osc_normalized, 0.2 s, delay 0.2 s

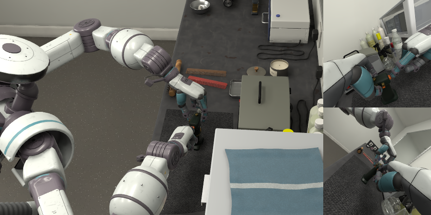R 553 -403 88, 44 3 -90, 74 56 38, 0, tips 45 95 117, 40 138 149, 8 50 80. L 655 -306 120, -2 -26 -96, -57 79 -20, 13, tips 21 -35 153, 23 -81 155, 9 -56 79. Camera -231 -1472 1403, 41 65 -64, 81 -58 -7

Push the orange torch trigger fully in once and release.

[-0.035, 0.022, 0.018, 0.000, 0.000, 0.000, 1.00, 0.000, 0.000, 0.000, 0.001, -0.058, 0.029, 0.000, 0.000, 0.000, 0.000, 0.000, 0.000, 0.000, 0.000, 0.000, 1.00, 0.000, 0.000, 0.000, 0.000, 0.000, 0.000, 0.000, 0.000, 0.000]
